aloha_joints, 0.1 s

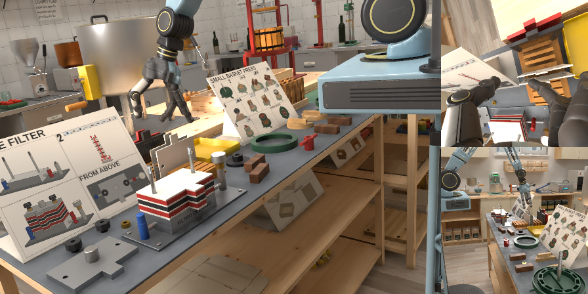R joints -3 31 8 117 23 9 106, 732 154 228, 38 20 -90, -41 -84 -36, 57, tips 0 -41 175, 30 125 157, 0 39 178, -30 122 160. Torso joints 659. Base. Camera -110 1036 472, 54 -79 -30, -84 -52 -13
[-0.057, 0.542, 0.143, 2.040, 0.397, 0.151, 1.856, 0.38, 0.000, -0.041, 0.175, 0.030, 0.125, 0.157, 0.000, 0.039, 0.178, -0.030, 0.122, 0.160, 0.659, 0.000, 0.000, 0.000]

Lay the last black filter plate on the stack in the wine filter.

[0.026, 0.633, 0.175, 1.835, 0.264, 0.465, 1.850, 0.38, 0.000, -0.042, 0.176, 0.030, 0.125, 0.156, 0.000, 0.040, 0.178, -0.030, 0.126, 0.155, 0.659, 0.000, 0.000, 0.000]
